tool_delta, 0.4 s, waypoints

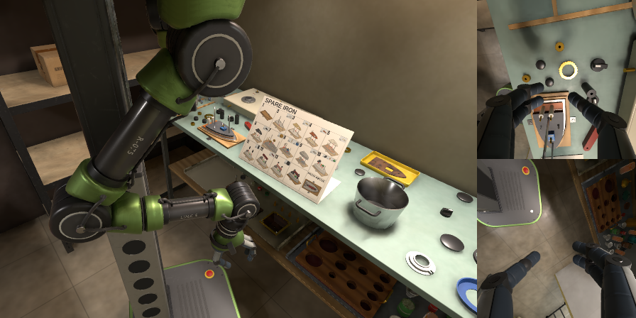R 31 734 513, 29 95 11, 89 -31 33, 49, tips 0 -34 146, 12 32 147, -12 32 147. L -149 649 1434, 0 100 -1, 84 1 54, 37, tips 0 27 145, 12 -27 146, -12 -27 147. Base. Camera 775, 3 59 81, 100 -4 0

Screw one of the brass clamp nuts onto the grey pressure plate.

R500500500500500500501t500500500i500500500m500500500 L573502558499502508487t500498501i500503500m500504500 B500500500
